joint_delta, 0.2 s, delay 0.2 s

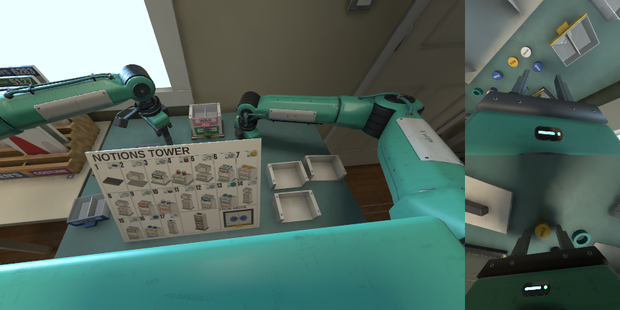R joints 78 31 -94 98 -102 81 133, 575 -109 20, 0 0 -100, -91 -41 0, 54. L joints 90 44 -94 108 89 -86 14, 556 192 129, -1 0 -100, 76 64 -1, 54. Torso joints 556. Base. Head -6 54. Camera 128 -7 587, 58 -6 -81, -11 -99 0

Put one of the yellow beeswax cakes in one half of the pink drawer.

R497500498499497497500500 B500500500 E500500
